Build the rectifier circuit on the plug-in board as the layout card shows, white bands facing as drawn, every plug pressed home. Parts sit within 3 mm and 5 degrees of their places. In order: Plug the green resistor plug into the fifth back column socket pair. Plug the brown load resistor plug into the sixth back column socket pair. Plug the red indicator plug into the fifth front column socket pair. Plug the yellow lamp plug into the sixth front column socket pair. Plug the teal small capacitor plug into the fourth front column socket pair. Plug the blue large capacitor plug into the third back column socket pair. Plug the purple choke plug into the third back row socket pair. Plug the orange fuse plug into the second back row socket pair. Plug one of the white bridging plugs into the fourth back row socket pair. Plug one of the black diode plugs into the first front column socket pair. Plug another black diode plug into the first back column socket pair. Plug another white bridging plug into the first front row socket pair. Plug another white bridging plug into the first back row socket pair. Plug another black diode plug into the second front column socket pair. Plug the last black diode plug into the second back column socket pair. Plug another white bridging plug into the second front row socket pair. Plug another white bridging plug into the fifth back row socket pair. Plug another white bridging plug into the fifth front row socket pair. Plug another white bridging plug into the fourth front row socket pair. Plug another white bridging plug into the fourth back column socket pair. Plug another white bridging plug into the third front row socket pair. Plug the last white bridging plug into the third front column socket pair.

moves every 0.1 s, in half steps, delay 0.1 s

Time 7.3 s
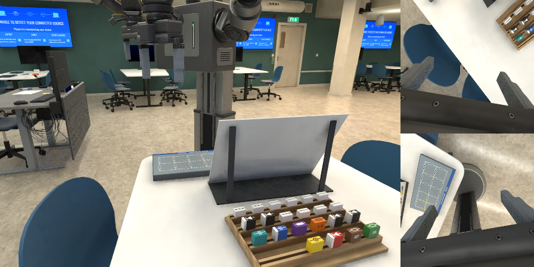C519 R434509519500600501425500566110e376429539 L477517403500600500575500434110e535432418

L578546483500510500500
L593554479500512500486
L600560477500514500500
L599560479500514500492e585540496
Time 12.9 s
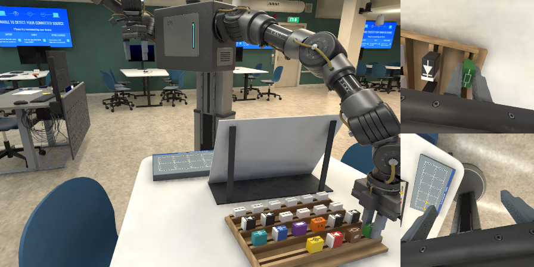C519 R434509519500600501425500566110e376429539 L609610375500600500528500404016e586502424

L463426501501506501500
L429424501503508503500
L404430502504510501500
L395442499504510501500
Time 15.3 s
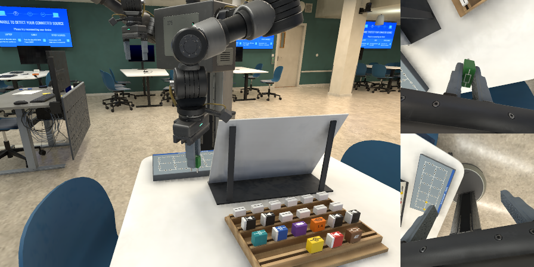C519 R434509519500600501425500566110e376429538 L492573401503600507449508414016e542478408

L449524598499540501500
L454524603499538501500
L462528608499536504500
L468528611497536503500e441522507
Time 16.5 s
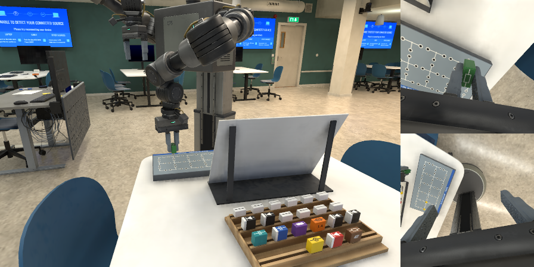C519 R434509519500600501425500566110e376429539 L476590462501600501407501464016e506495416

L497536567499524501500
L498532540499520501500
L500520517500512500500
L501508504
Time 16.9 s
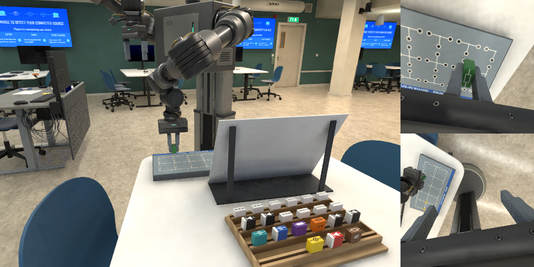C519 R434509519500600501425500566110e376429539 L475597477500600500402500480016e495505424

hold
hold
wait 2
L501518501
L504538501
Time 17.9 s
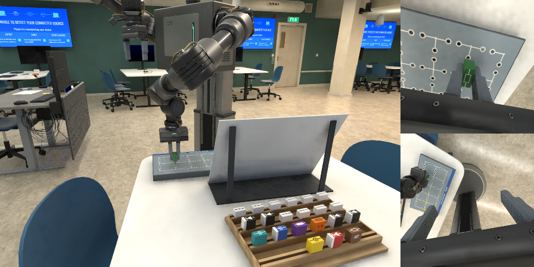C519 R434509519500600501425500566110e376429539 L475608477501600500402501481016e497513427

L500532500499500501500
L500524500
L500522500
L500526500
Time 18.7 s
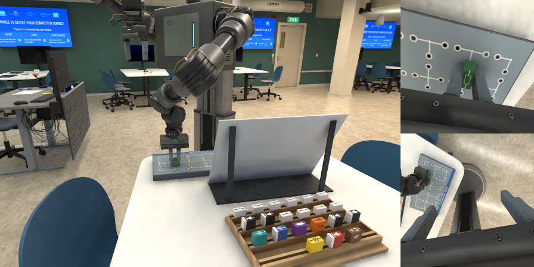C519 R434509520500600500425500566110e376429539 L476613478500600500402500482016e499516427

L499488499
hold
hold
hold
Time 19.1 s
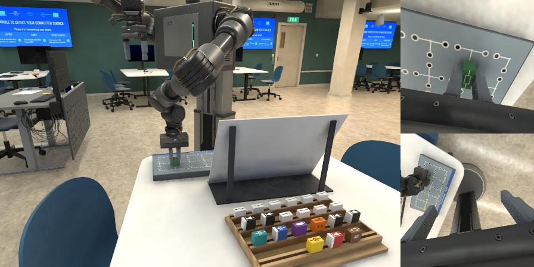C519 R434509519500600501425500566110e376429539 L476612477500600500402500482016e498516427

hold
L500482500
L500466500
L500452500
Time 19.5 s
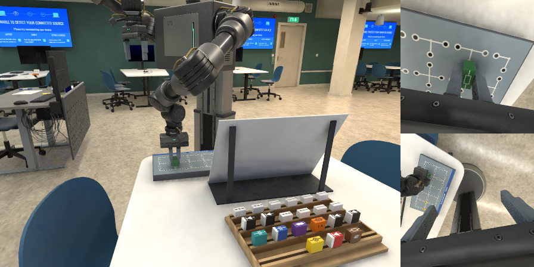C519 R434509519500600501425500566110e376429539 L476611477500600500402500482016e498515427

L500450500
L499452501
L500460500
L500476500
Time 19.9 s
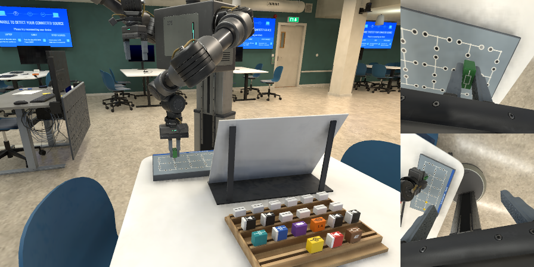C519 R434509519500600501425500566110e376429539 L475601477500600500402500482016e496508425

hold
hold
hold
L501524501
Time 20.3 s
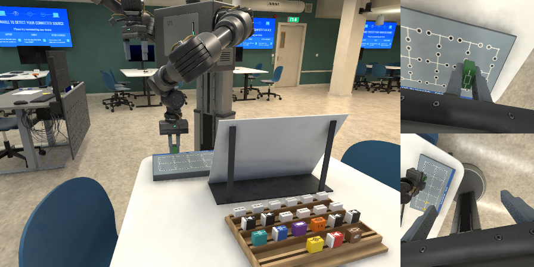C519 R434509519500600501425500566110e376429539 L475598477500600500402500482016e495506425

L501548501
L501560501e516540507
L500554500e513532507
L500544500
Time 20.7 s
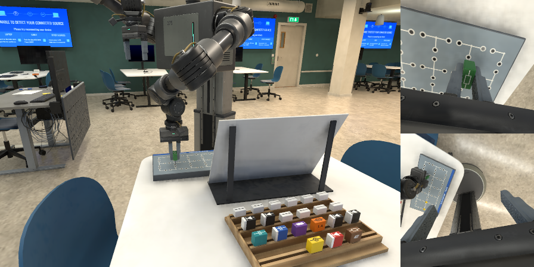C519 R434509519500600501425500566110e376429539 L476607478500600500402500482016e497512426

L501534501500502500520
L500518500
hold
L500500500
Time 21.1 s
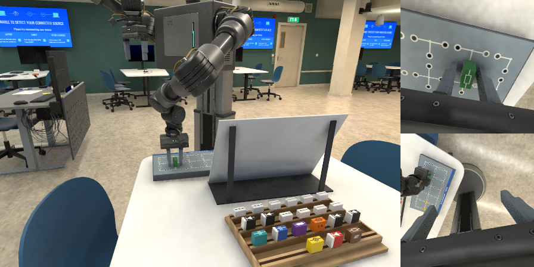C519 R434509519500600501425500566110e376429539 L476613478500600500402500483036e498516427

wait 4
L500498503
hold
hold
hold
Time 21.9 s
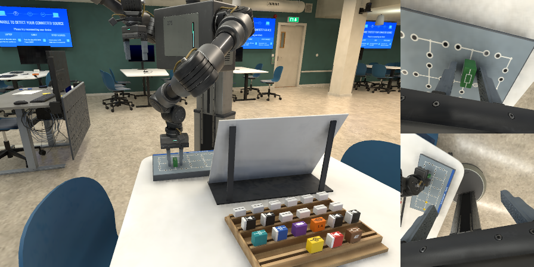C519 R434509519500600501425500566110e376429539 L476612478500600500402500482036e498516427

L501496499
L501494499500500500464
hold
hold
hold
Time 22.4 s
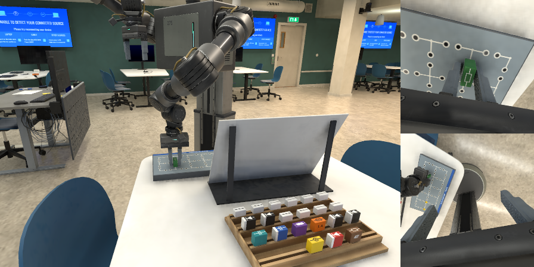C519 R434509519500600501425500566110e376429539 L476612478500600500402500482017e498516427

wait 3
L501510499
L501518499
L501524499
L501528499
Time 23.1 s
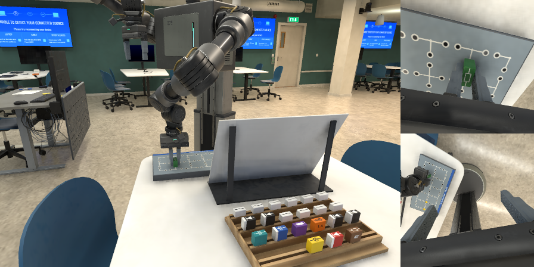C519 R434509519500600500425500566110e376429539 L476612478500600500402500482016e499516427

hold
L501522499
L501504499
L501490499
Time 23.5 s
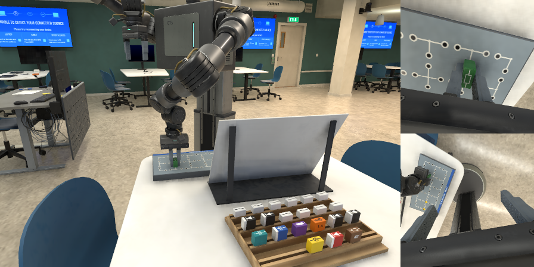C519 R434509520500600500425500566110e376429539 L476613478500600500402500482016e499517427

L501486499
hold
L501494501500500500500
hold
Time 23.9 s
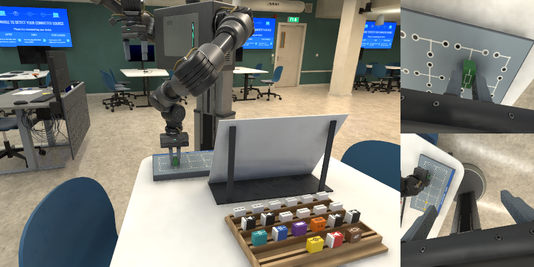C519 R434509519500600501425500566110e376429539 L476611478500600500402500482016e499516427

hold
L500498500
L500494500
hold
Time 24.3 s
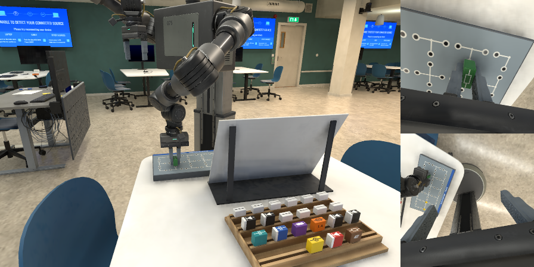C519 R434509519500600501425500566110e376429539 L476611478500600500402500482016e499515427

hold
hold
L500484500
L501468499
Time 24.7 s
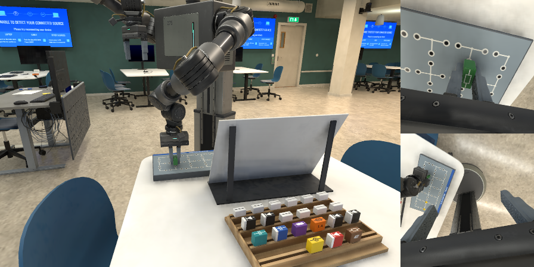C519 R434509519500600501425500566110e376429539 L476610478500600500402500482016e498515427

L500456500
L500454500
L499456501
L500462500
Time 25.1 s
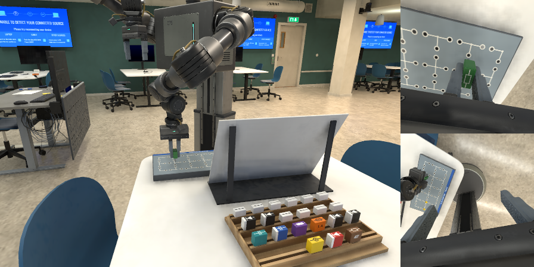C519 R434509519500600501425500566110e376429539 L476601478500600500402500482016e496508425

L500478500
hold
hold
hold
L500524500
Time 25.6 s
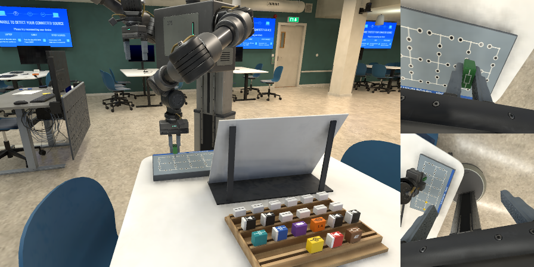C519 R434509519500600501425500566110e376429539 L476598478500600500402500482016e495506425

L500548500e510532507
L500560500500498500500e514540508
L499554499e514536508
L500546500e516532507
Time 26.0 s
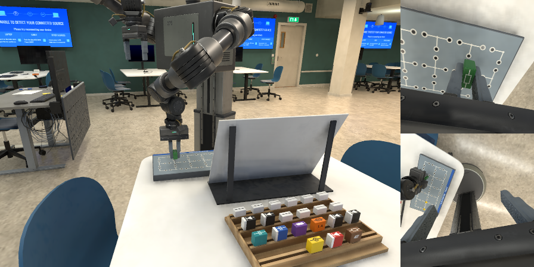C519 R434509519500600501425500566110e376429539 L476605478500600500402500482016e497511426

L501536501499500501520e511524505
L500518500
L500508500500500500500
L500500500
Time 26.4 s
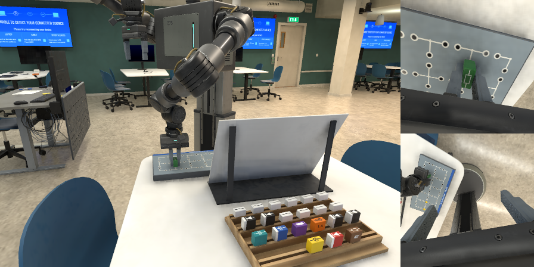C519 R434509519500600501425500566110e376429539 L476613478500600499402500482020e499516427

hold
hold
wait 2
L500496500
L500492497500500500464
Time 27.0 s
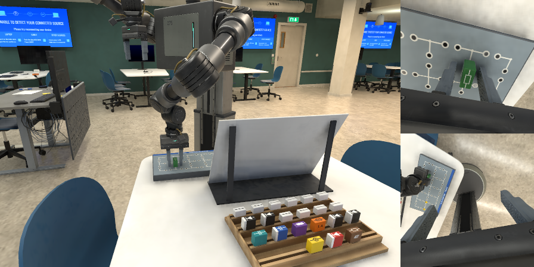C519 R434509519500600501425500566110e376429539 L476613477500600500402500482036e499516427

hold
hold
hold
hold
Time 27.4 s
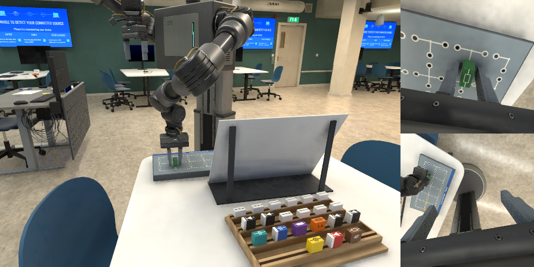C519 R434509519500600501425500566110e376429539 L476612477500600500402500482022e499516427

hold
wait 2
L500510500
L500520500
L500528500
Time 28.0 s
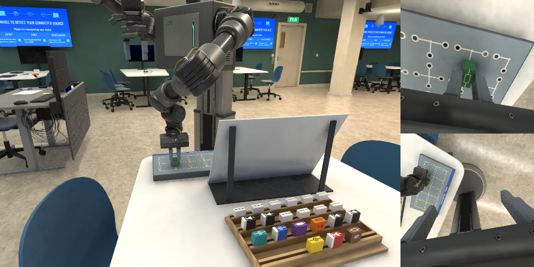C519 R434509519500600500425500566110e376429539 L476612477500600500402500482016e499516427

L500530500
L500530500
L500522500
L500506500
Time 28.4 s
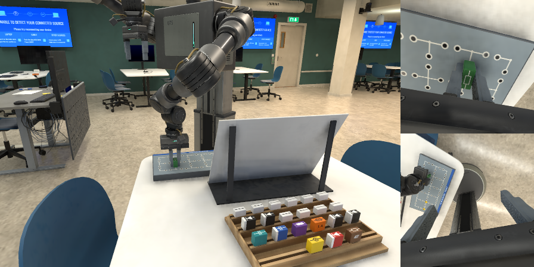C519 R434509520500600500425500566110e376429539 L476613477500600500402500482016e500517427

L500492500
L500488500
hold
hold
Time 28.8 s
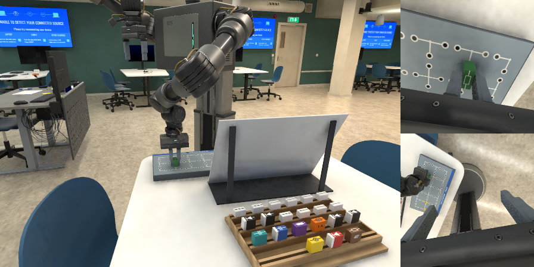C519 R434509519500600501425500566110e376429539 L476612477500600500402500481016e499516427

L500498500
hold
L500490500
L500474500
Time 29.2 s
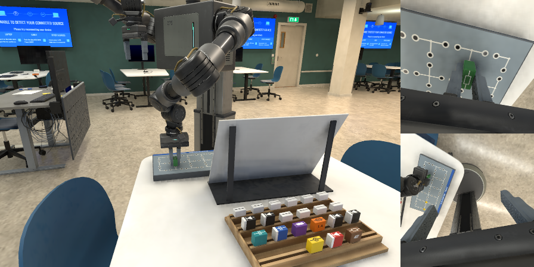C519 R434509519500600501425500566110e376429539 L476611477500600500402500482016e499515427

L500462500
L500458500
L500468500
L500482500
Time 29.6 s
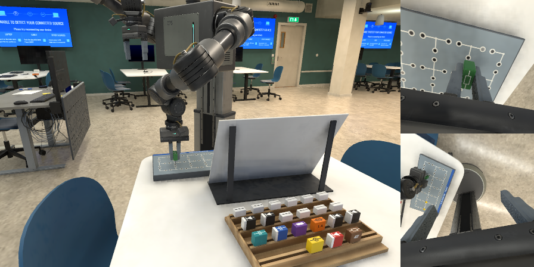C519 R434509519500600501425500566110e376429539 L476604477500600500402500481016e498512425

hold
hold
hold
L500516503
L500532503
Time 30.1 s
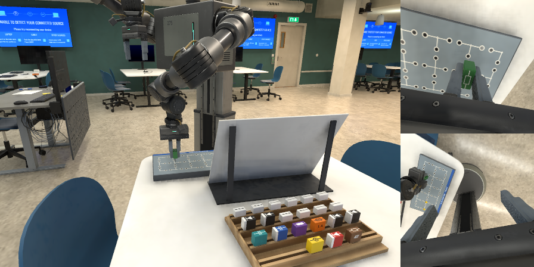C519 R434509519500600501425500566110e376429539 L476603477500600500402500482016e497510425

L501540501
L501536499
L500530500e506514503
L500522500501500501520
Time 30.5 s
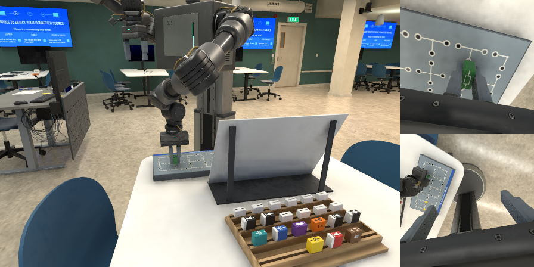C519 R434509519500600501425500566110e376429539 L476611477500600500402500482016e499516427

L499512501
hold
hold
hold
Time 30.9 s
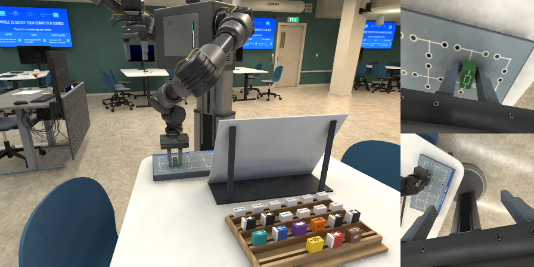C519 R434509519500600501425500566110e376429539 L476613477500600500402500482036e500516427

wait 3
L501498499
L501496499500500500464
L500496500
hold
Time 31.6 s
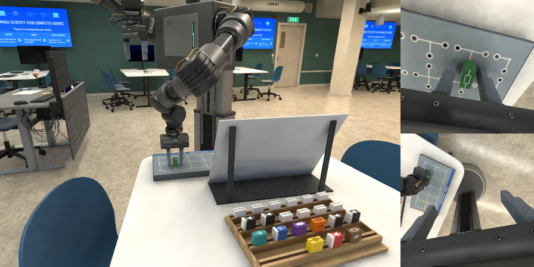C519 R434509519500600501425500566110e376429539 L476612477500600501402500482036e500516427

hold
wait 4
L501504501
L501510501
L500512500
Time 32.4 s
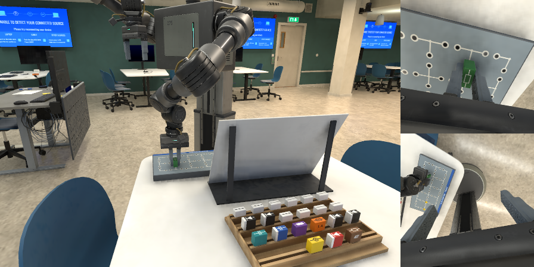C519 R434509519500600501425500566110e376429539 L476612477500600500402500482016e500516427

L500516500
hold
L500516500500500500500
hold
hold
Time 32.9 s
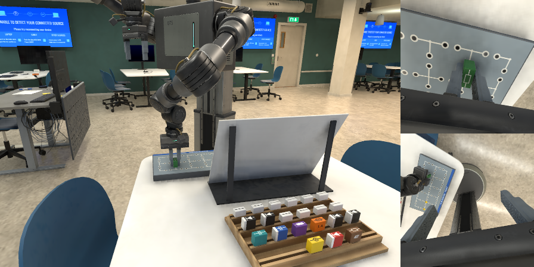C519 R434509520500600500425500566110e376429539 L476612477500600500402500482016e500516427

L500518500
hold
L500520500
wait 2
L500508500
L500498500
L500496500
hold
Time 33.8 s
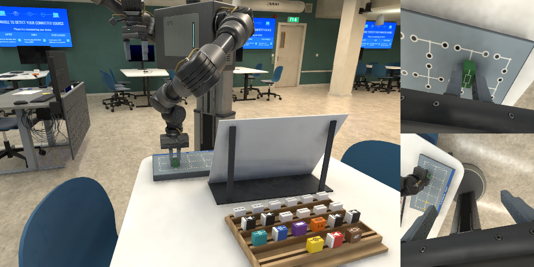C519 R434509519500600501425500566110e376429539 L476612477500600500402500482016e500516427

hold
hold
hold
hold
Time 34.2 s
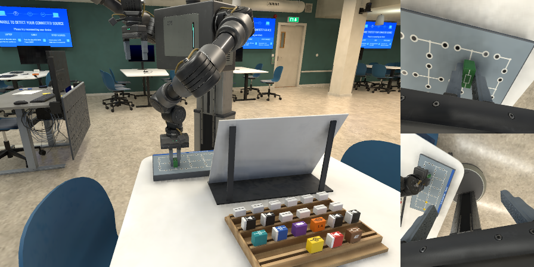C519 R434509519500600501425500566110e376429539 L476612477500600500402500482016e500516427

L500494500
L500492500
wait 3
L499492501500500500520
hold
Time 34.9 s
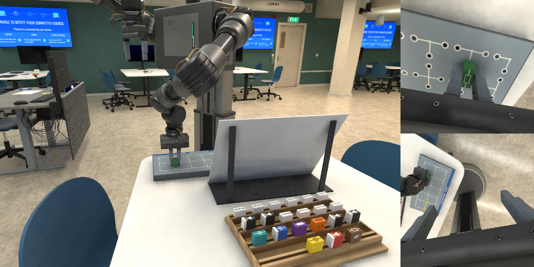C519 R434509519500600501425500566110e376429539 L476612477500600500402500482016e500516427

hold
hold
hold
hold
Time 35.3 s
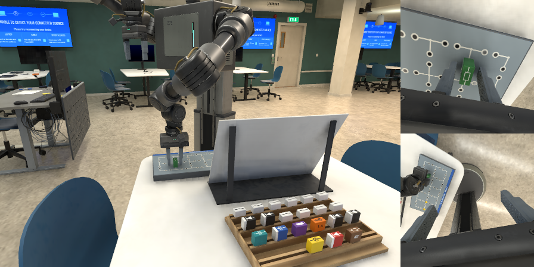C519 R434509519500600500425500566110e376429539 L475611477500600500402500482036e499516427

L501486499
L501460496500498500500
L504438476500492500500
L506432442497486500500
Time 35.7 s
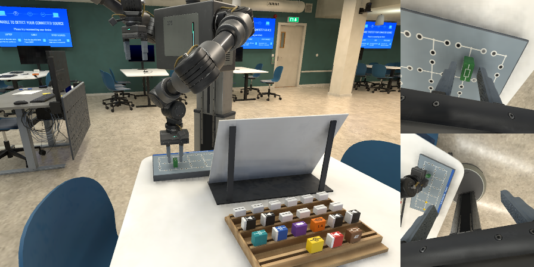C519 R434509519500600501425500566110e376429539 L476605476499600500402500480036e499511424

L511438411496482499500
L514454394497480500500
L514468385497478500500e580442455
L515478384497476500500
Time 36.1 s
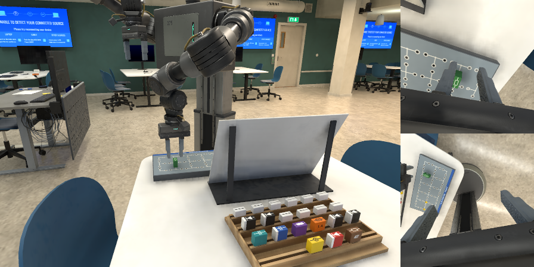C519 R434509519500600501425500566110e376429539 L478595459500600498405499468036e508501417

L515484384497478500500
L519488385499478499500
L519492382497476500500
L522496385497474500500
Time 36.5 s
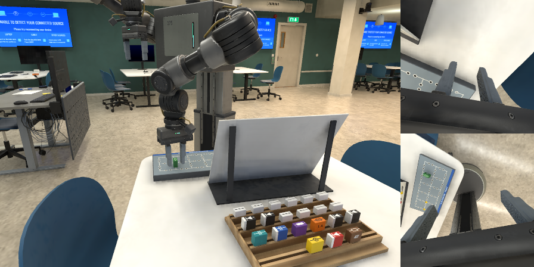C519 R434509519500600500425500566110e376429539 L481592436501600497411499454036e524493411

L529500384497472500500
L534502385500470500500
L541506389500468500500e545488496
L549510395501466501500
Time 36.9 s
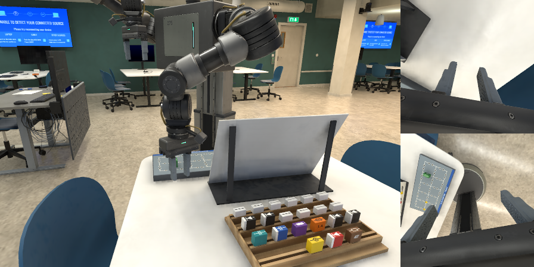C519 R434509519500600501425500566110e376429539 L487592413501600497422499437036e536491409

L562512404501464501500
L578512414503460503500
L589510428503460503500
L601508442503460503500
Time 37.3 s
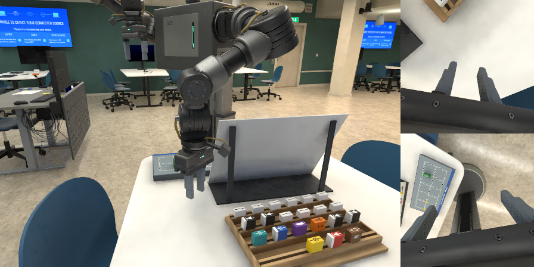C519 R434509519500600501425500566110e376429539 L500595394501600499441500419036e546490409

L607506459501464504500
L610504470500466503500e582492516
L614502477501468501500e580490519
L616500481501470501500e581490523
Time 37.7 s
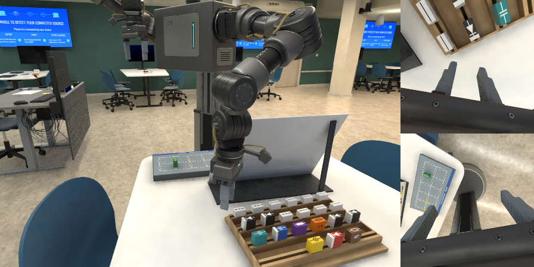C519 R434509519500600501425500566110e376429539 L521596386499600500463500407036e562490412

L617498483501472501500e580490527
L619494484501472501500e575490528
L616494484501474501500e565490527
L619496484500474500500e561492529
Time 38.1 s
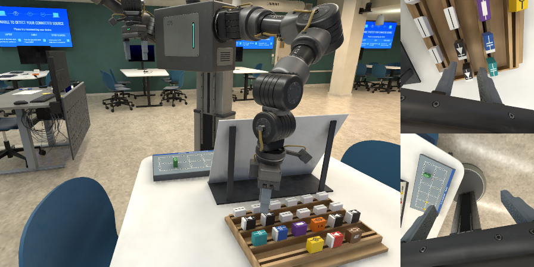C519 R434509519500600501425500566110e376429539 L548595382498600501484501401036e580488418

L613494481500476500500e550492526
L617496480499476499500e541492521
L617500477499474499500
L616502476500474497500
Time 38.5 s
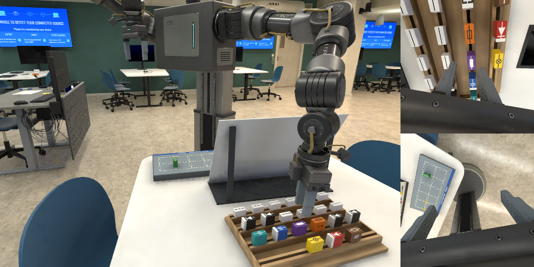C519 R434509519500600501425500566110e376429539 L568595378498600501499501400036e588486422

L611508474500472497500
L604516470500472497500
L583526475500474497500
L556534482500478497500
